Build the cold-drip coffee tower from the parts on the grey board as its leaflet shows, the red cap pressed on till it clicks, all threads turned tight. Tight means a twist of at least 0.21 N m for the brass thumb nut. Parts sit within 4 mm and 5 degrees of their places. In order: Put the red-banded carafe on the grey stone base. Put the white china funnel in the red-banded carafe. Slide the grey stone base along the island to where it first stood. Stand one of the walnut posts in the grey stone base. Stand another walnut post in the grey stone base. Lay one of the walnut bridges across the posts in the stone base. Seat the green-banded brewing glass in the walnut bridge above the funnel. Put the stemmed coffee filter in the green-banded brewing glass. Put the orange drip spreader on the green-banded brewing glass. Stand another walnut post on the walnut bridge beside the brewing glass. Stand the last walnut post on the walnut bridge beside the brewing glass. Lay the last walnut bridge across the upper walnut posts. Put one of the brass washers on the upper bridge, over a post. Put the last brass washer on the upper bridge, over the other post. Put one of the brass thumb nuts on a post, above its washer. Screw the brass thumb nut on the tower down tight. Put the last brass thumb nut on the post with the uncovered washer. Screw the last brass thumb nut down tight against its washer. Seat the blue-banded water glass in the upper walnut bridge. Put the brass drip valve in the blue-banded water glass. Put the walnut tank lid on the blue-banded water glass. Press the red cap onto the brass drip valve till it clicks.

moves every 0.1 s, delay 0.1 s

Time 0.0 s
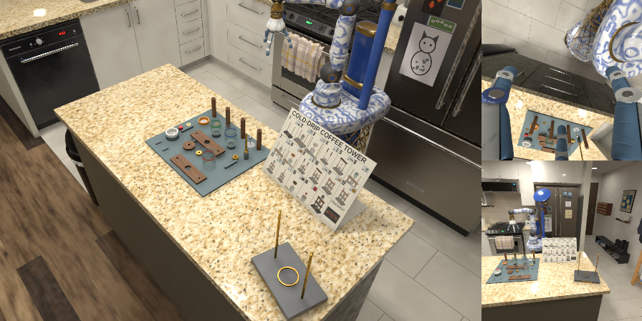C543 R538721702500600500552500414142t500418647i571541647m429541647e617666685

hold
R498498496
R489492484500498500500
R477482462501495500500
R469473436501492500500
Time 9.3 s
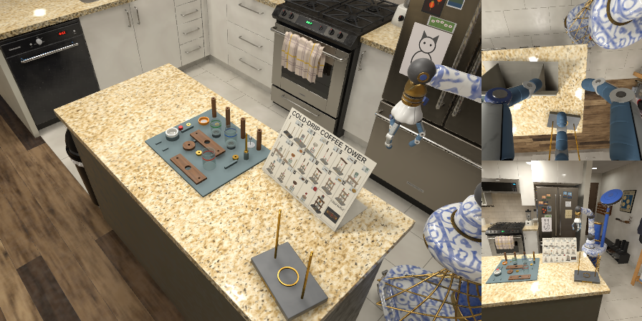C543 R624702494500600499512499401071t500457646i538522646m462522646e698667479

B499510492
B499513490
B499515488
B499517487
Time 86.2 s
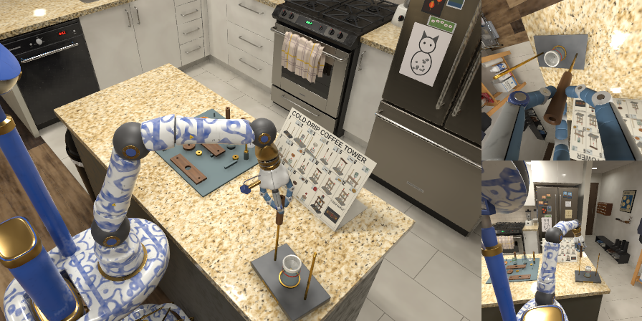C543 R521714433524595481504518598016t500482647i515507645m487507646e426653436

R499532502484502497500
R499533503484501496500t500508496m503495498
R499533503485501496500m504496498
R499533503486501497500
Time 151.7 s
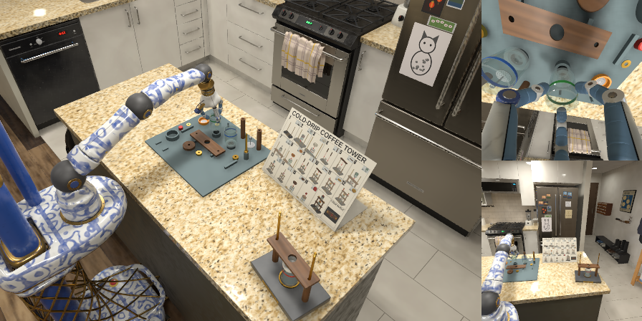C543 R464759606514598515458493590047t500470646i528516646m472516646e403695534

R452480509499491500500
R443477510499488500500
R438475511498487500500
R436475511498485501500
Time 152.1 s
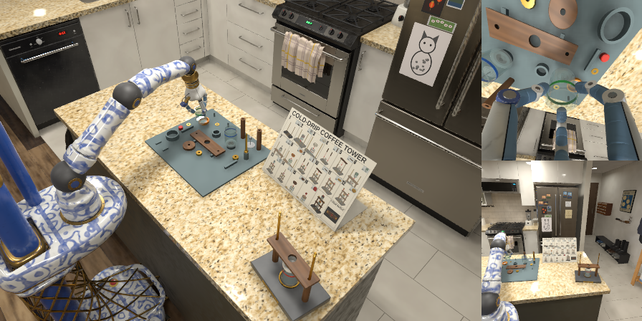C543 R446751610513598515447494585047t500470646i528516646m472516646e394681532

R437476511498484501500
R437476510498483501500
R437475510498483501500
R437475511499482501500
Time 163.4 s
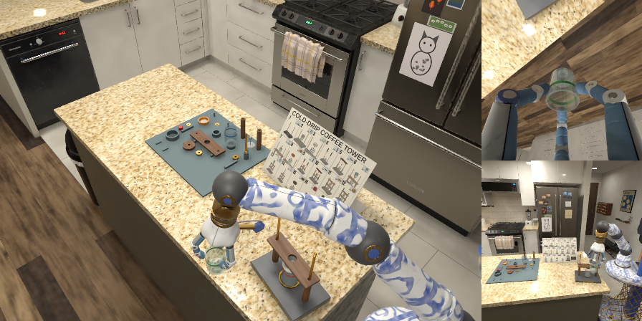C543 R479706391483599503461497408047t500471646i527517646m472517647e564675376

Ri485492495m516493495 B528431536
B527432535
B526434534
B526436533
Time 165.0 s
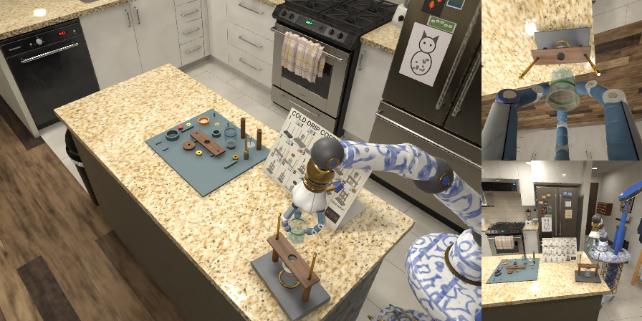C543 R532706413483599498492496400046t500470646i528516646m473517647e617675426

B504490506
B502495503
hold
hold
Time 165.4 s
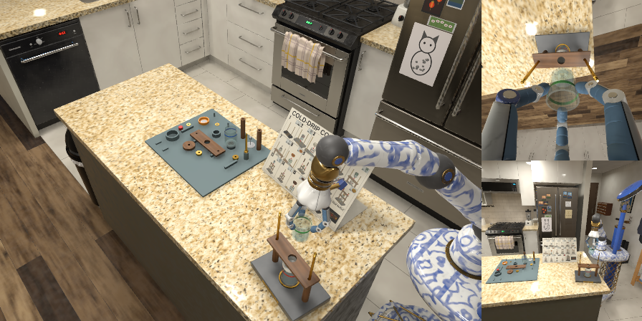C543 R535706415483599498494496400046t500470646i528516646m473517647e619675430

hold
R500508500
R499517500499499500500
R497528501498497500500
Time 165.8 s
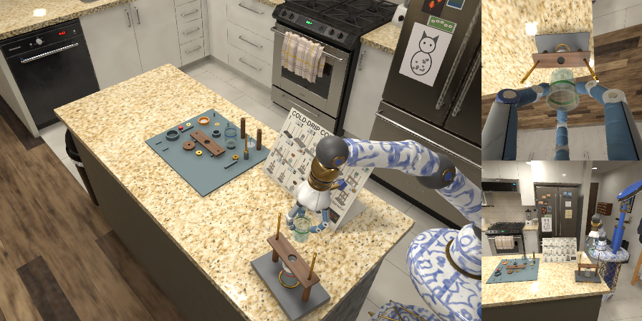C543 R535707415483599498494497400046t500470646i528516646m473517647e620675430

R496536501498497500500
R496539501498497500500
R496536500
R497528500499498501500
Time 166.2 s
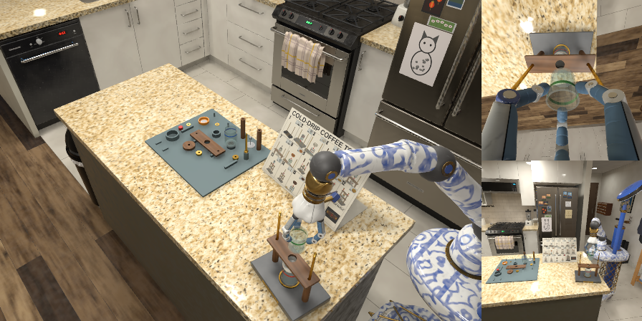C543 R533720415484599495498495400046t500470646i528516646m473517647e621674435

R498519500t500508498i484494495m515493495
R500509501
hold
hold
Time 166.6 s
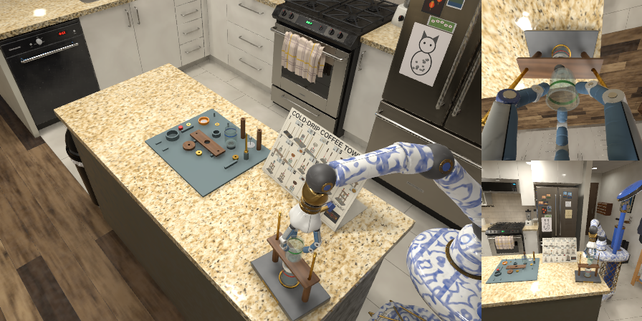C543 R532731415483598493500493400047t500470646i528517646m473517647e621674437

R500499500
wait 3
R501500501
R501501503
R501502504499500500500
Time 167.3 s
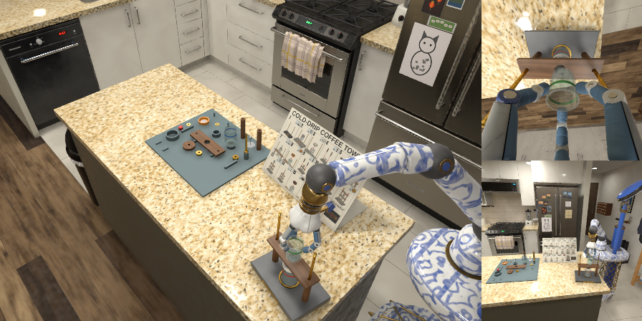C543 R532731415483598493500493400047t500470646i528517646m473517647e621674437

R500503505
R500503505
R501503503
R501504502
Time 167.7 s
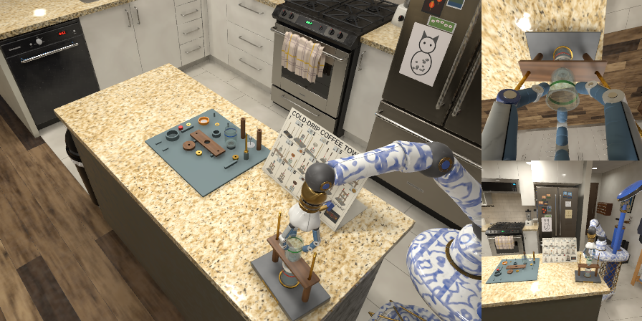C543 R532732417483598493500492400047t500470646i528517646m473517647e622674439

R501505501
R500505500
R500505500
R500505500
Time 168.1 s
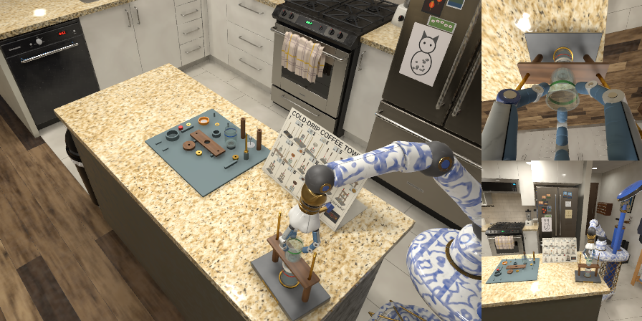C543 R532734417483598493500493400047t500470646i528517646m473517647e622674439

R500505500
R501505500
R501505500
R500505501
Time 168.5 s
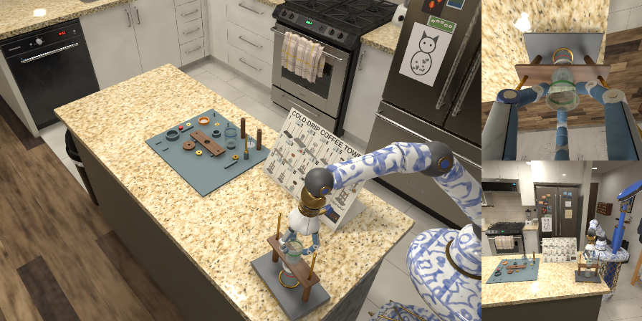C543 R532737417483598493500493400047t500470646i528517646m473517647e622674440

hold
R500501500
R500500500
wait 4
Ri485492494m515492494
Rt500505498i490495497m510495497
Rt500501500i497499500m502499500
R501500500500499500500t500499500i500501500m499501500
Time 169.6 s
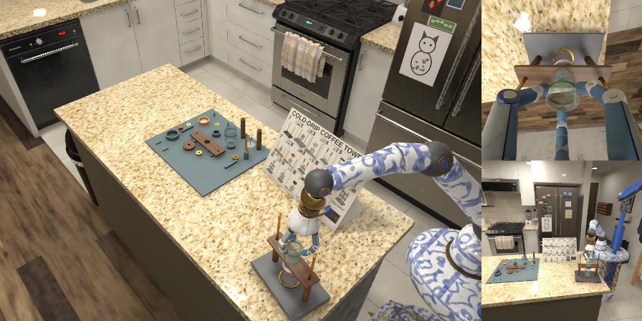C543 R532738417483598493500493400047t500470646i528516646m472516647e622674440

Rt500499500i501501500m499501500
R500500500t500498500i502501500m499501500
Rt500497500i502501500m499501500
Rt500496500i504502500m497502500
Rt500496500i503502500
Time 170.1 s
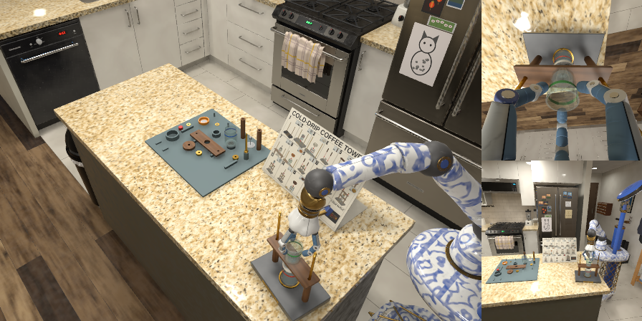C543 R532738417483598493501493400053t500467646i530518647m470518647e622674440

Ri501501500m498501500
R500496500t500496500i502501500m497501500
R500486500t500496500i503501500m497501500
R501478501500501500500t500504501i496497500m504497500
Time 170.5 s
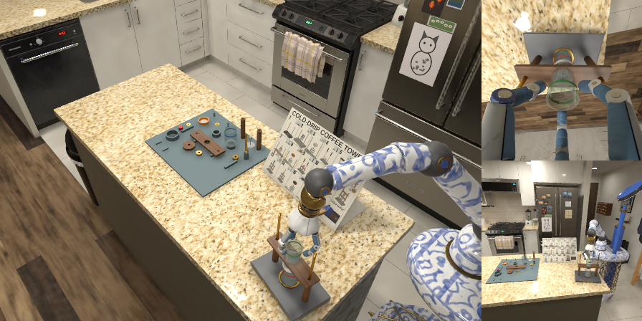C543 R532737417483598493501493400060t500462646i533520647m467520647e622674440

R504478505500502500500t500511500i490494500m510494500
R510481512499504500500t500512500m511494500
R519482524499508499500t500513500i489493500m511493500
R528481535499511498500t500503500i497498499m503498499
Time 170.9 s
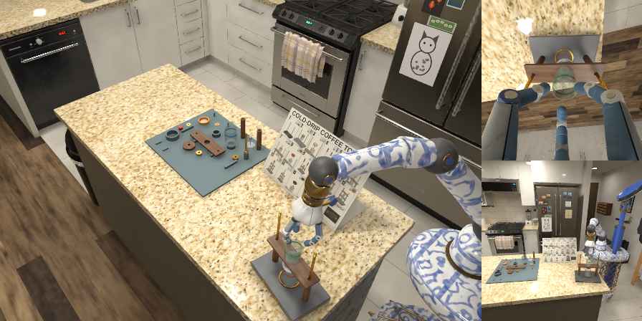C543 R534729419483598493498492400044t500471647i526516647m474515647e624672440

R537480544498514497500t500505498i493496497m507496497
R542480550498516497500t500503500i497498500m504498500
R544481552498518497500t500504500
R545484552498519497500t500503501i498499501m502499501
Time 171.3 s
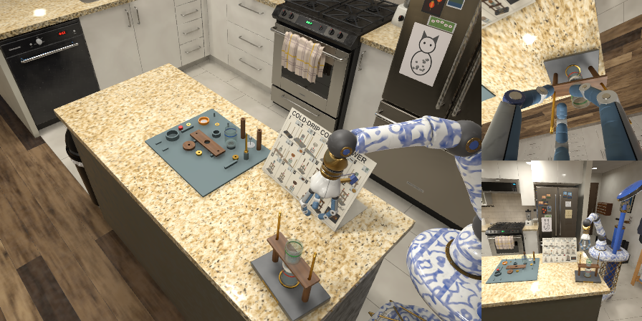C543 R548721437484598493479490403029t500477646i519511645m481511645e640661445

R546487553497519496500t500502499i497499499m503498499
R547489553497520496500t500507497i491495496m509495496
R547490552498521496500t500501500i499500500m501499500
R548493552498522496500t500503499i496498498m504498498
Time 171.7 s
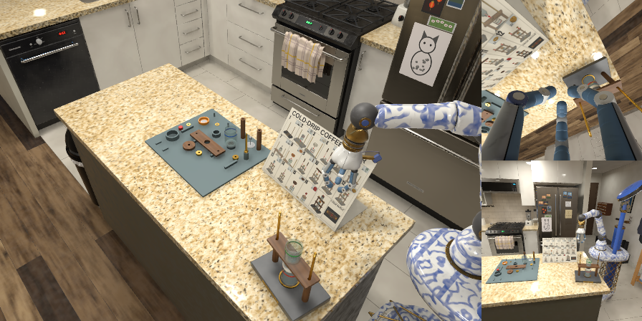C543 R570715461485599494449487415017t500483645i514509645m486508645e656653445

R548495552498522496500t500497502i503501502m496502502
R549497551498522496500
R550499550498523496500i503501502
R550502549498523496500
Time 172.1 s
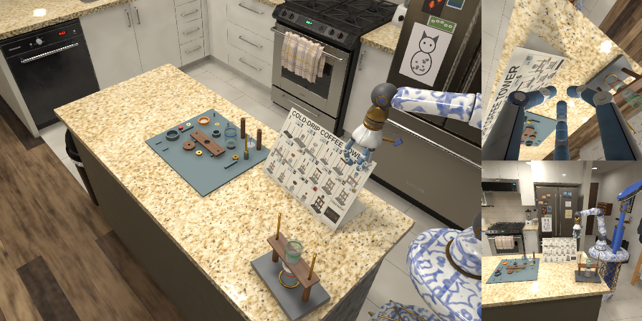C543 R591713481488599495424487436021t500481646i516509646m484509646e667650443

R551504550499524496500
R551505549499524496500
R552506547499524497500
R552509546499523497500
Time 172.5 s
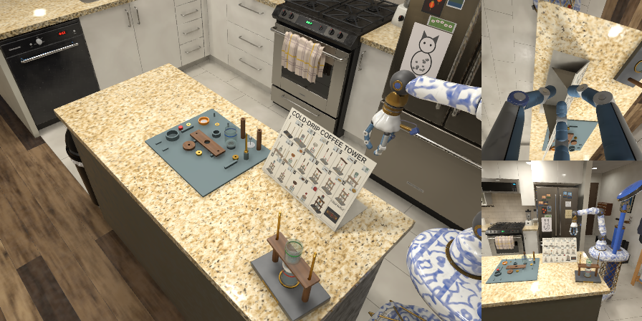C543 R610715499490599496408489462022t500481647i517509646m483509646e672649443

R552511545499523497500
R552512544499523497500
R554513543499524497500
R554514542500523497500
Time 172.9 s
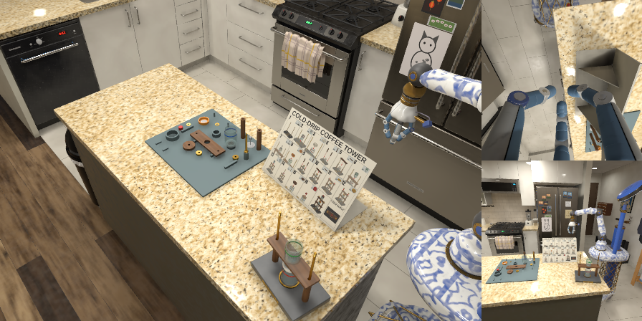C543 R635719520492600496400492499022t500481647i517509646m483509646e674650448

R554516542500522497500
R554517541500522497500
R555518540500522497500
R556518539501521497500
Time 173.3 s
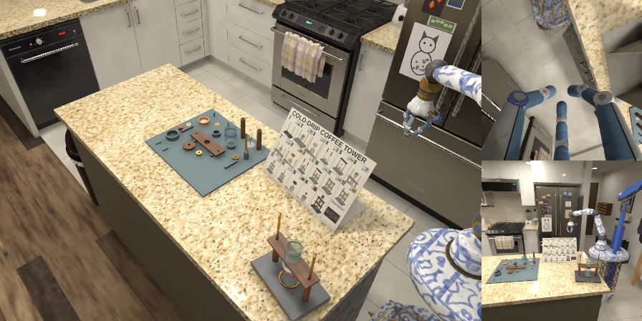C543 R655725535494600497404495527022t500481647i517510646m483509646e677653458

R556519538501519498500
R556519538501519498500
R557519538501518498500
R557519538501517498500
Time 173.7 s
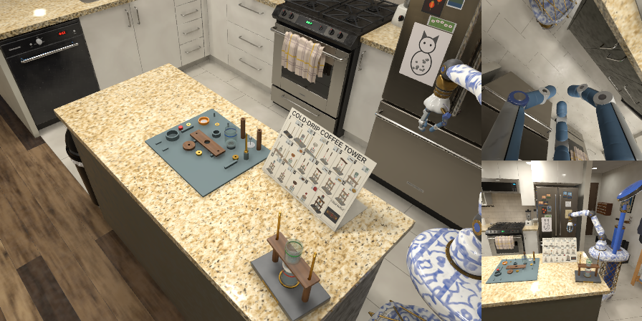C543 R679733550496600498416498554022t500481647i517509646m483509646e681660471

R557518538501515498500
R555516538501513499500
R551514535501511499500
R544512530501508499500
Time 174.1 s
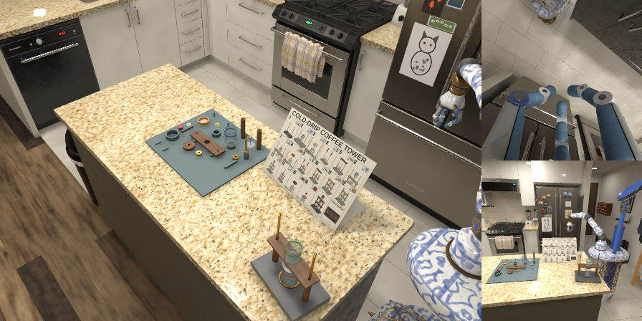C543 R705741567498600498431500573022t500481647i517509646m483509646e689673487

R532508523
R520505516
R509502508
hold
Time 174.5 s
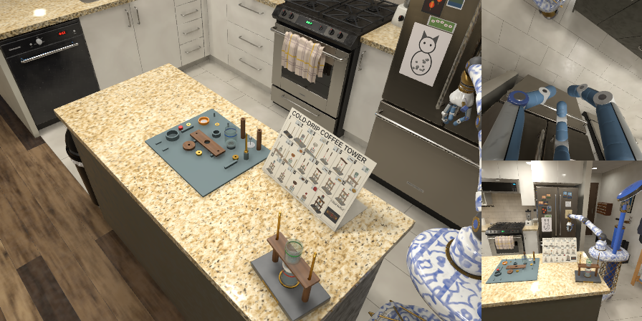C543 R718744576499600499435500576022t500481647i517509646m483509646e697688498

hold
hold
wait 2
R499500500
hold
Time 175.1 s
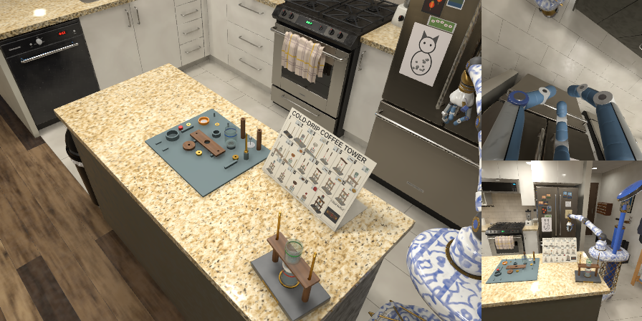C543 R718744576499600499435500576022t500481647i517509646m483509646e698689498

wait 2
B500499502
B499495508
B498488518
B496480530
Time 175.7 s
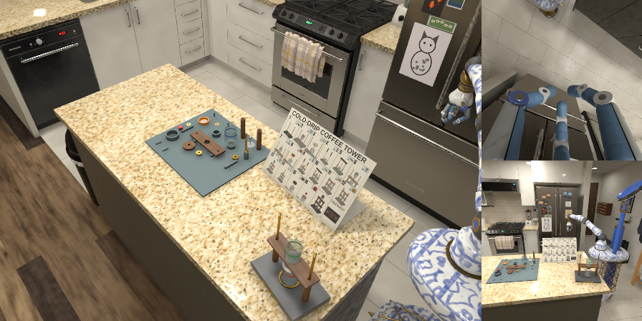C543 R717744576499600499434500575022t500481647i517509646m483509646e697689499

B495473540
B495467549
B495462557
B494458564
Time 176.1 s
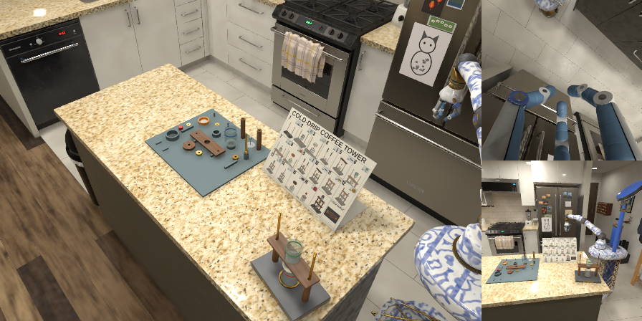C543 R710744582499600499428500569022t500481647i517509646m483509646e697689504

B493455568
B493453570
B493452571
B494454569
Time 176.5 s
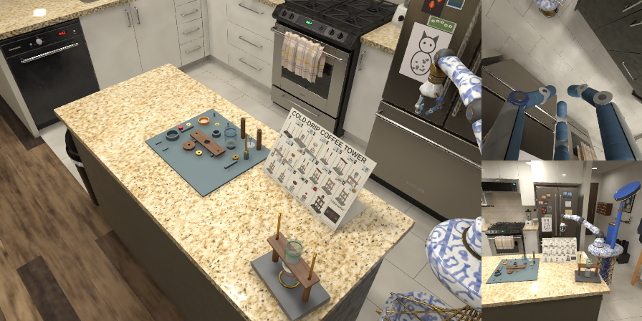C543 R691744594499600499415500552022t500481647i517509646m483509646e696689514

B494457565
B494460560
B494464553
B495470544
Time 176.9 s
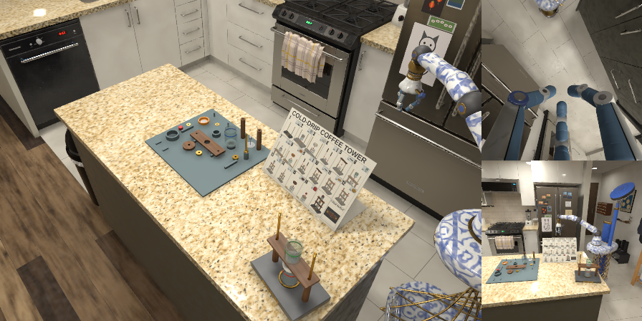C543 R672744601499600499406500535022t500481647i517509646m483509646e692689523

R499499499 B496477534
B497485523
B499493512
B501495506
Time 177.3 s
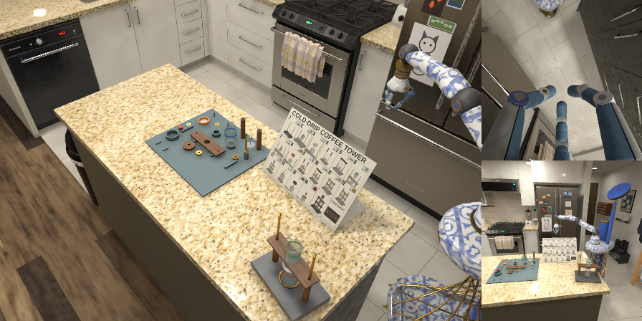C543 R662744603500600499403500526022t500481647i517509646m483509646e690689528

B503492509
B506484518
B509476527
B512469536
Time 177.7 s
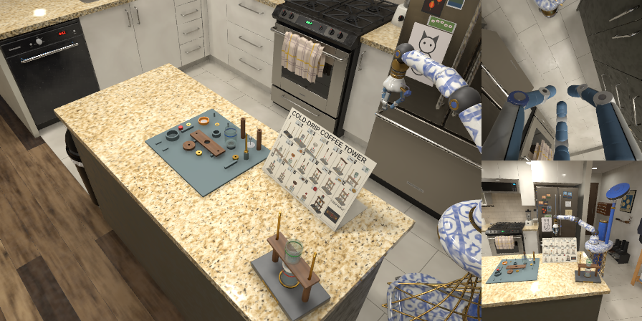C543 R657744604499600499402500522022t500481647i517509646m483509646e687689530

B515462545
B518455552
B520450559
B522445565
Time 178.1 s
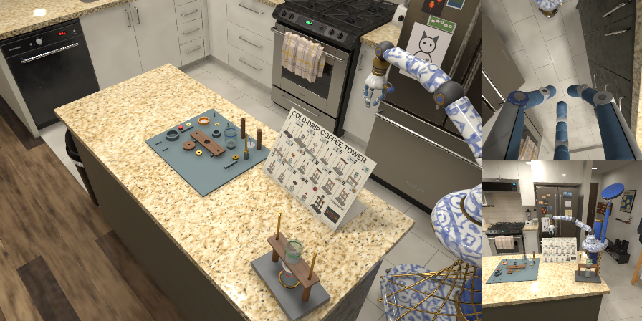C543 R637744610500600499400500510022t500481647i517509646m483509646e676689541

B525440570
B527437573
B528434577
B528433579
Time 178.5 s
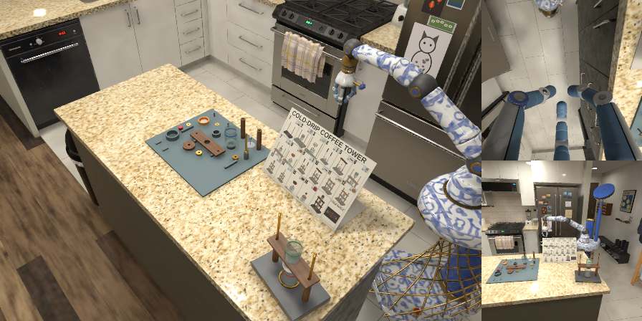C543 R604744615500600499401500490022t500481647i517509646m483509646e657689554

B529432580
B529432580
B529433579
B527435576
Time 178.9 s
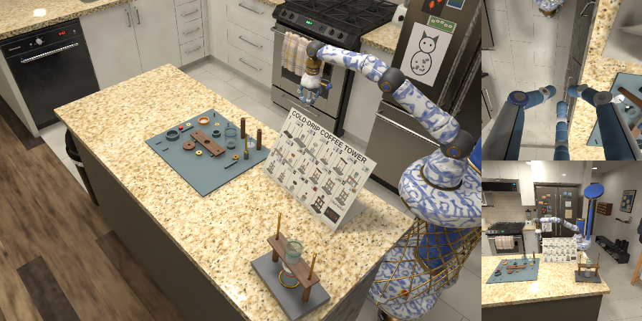C543 R566744611500600499406500467022t500481647i517509646m483509646e631689564

B526438572
B524442567
B522447562
B519452556
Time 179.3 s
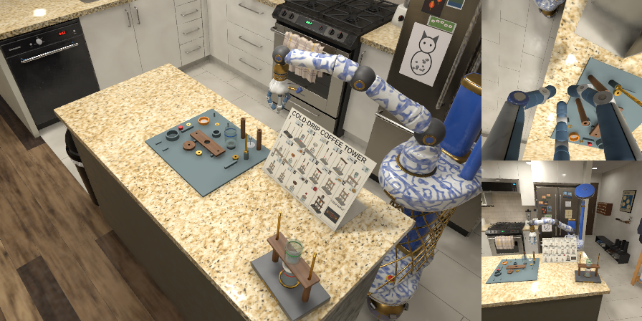C543 R536744602501600499413500450022t500481647i517509646m483509646e606689568

B516458549
B514464541
B511472532
B508480524
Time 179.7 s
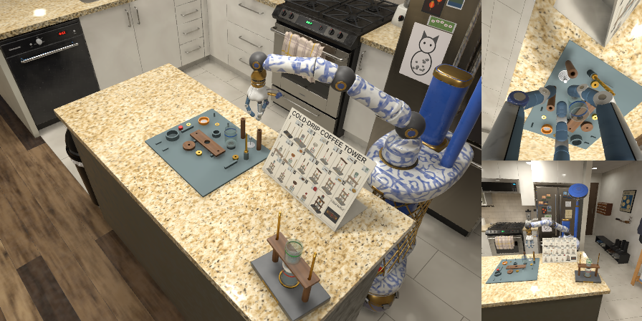C543 R512744590501600499422500437022t500481647i517509646m483509646e588689567

B504487515
hold
hold
hold
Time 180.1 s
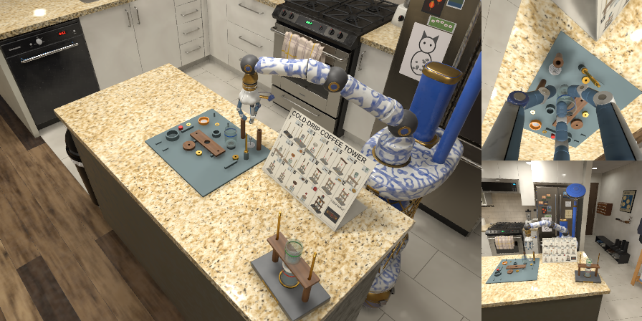C543 R504744584501600499426500432022t500481647i517509646m483509646e582689567

hold
hold
hold
hold
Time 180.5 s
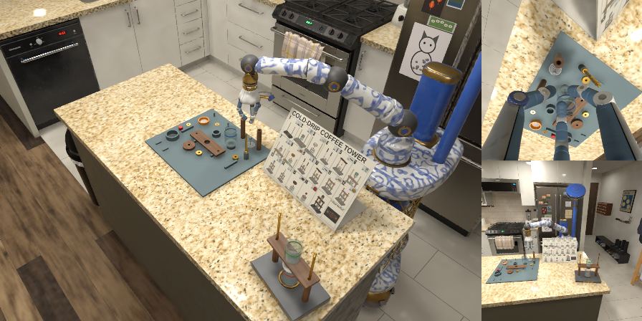C543 R504744584501600499426500432022t500481647i517509646m483509646e582689567

hold
R499510504500501500500
R499521507500502500500
R501532508501503500500
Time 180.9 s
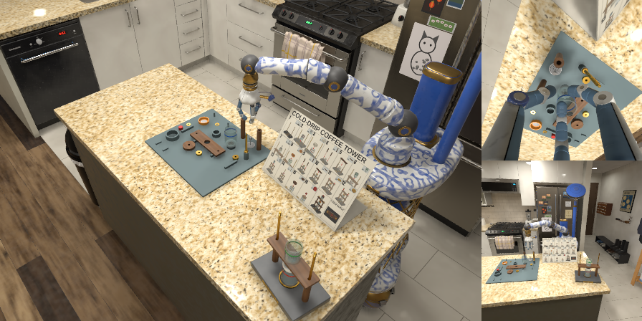C543 R504745584501600499426500433022t500481647i517509646m483509646e582689567

R504537507501504501500
R506533503501503501500
R505524500501502501500
R502513498
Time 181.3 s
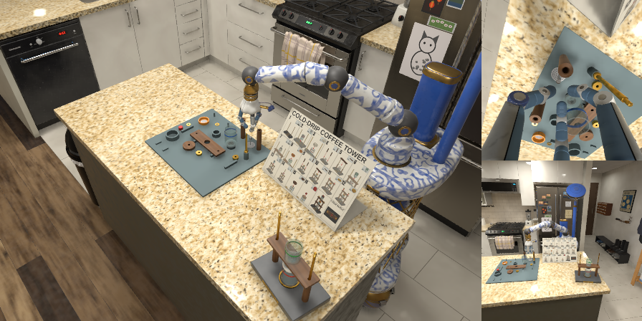C543 R505760587500600500423500436022t500481647i517509646m483509646e583688567

R501504499
hold
hold
hold
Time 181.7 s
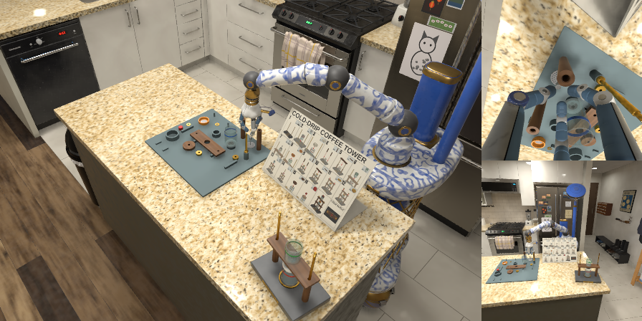C543 R506763587500600500423500437022t500481647i517509646m483509646e583687566

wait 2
R499510503
R498521507
R499525506
R500521502499500500500t500503500i498499500m502499500
